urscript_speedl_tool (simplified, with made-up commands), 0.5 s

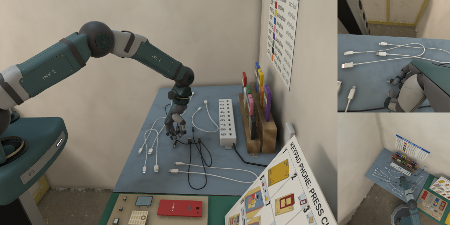R -22 567 861, 22 78 -58, -66 56 50, 4, tips 18 33 106, 18 61 108, 6 44 74. Base. Camera 606, -5 46 89, 99 11 0

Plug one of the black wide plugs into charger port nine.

speedl(in_tool([-0.007, -0.011, 0.004, -0.11, 0.30, 1.20]), a=5)
rq_move(243)
set_thumb([0.000, 0.000, 0.000])
set_index([0.000, 0.000, 0.000])
set_middle([0.000, 0.000, 0.000])
set_base([0.000, 0.000, 0.000])
